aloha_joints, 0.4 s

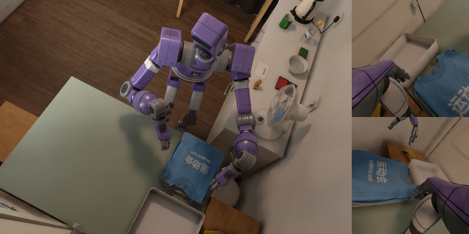R joints 51 32 -19 128 45 -101 15, 444 -137 997, -4 -1 -100, 87 49 -4, 96, tips 15 -12 123, 21 106 124, 4 107 125, -12 107 121. L joints 80 20 -22 72 46 -94 -20, 624 170 1022, -9 7 -99, -76 63 12, 96, tips 16 12 123, 21 -104 125, 4 -107 125, -13 -107 122. Torso joints 463. Base. Camera 960 -253 2426, -41 11 -91, -10 98 16
[1.396, 0.341, -0.377, 1.260, 0.809, -1.644, -0.350, 1.00, 0.016, 0.012, 0.123, 0.021, -0.104, 0.125, 0.004, -0.107, 0.125, -0.013, -0.107, 0.122, 0.886, 0.551, -0.332, 2.237, 0.778, -1.762, 0.259, 1.00, 0.015, -0.012, 0.123, 0.021, 0.106, 0.124, 0.004, 0.107, 0.125, -0.012, 0.107, 0.121, 0.463, 0.000, 0.000, 0.000]

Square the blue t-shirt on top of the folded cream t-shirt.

done
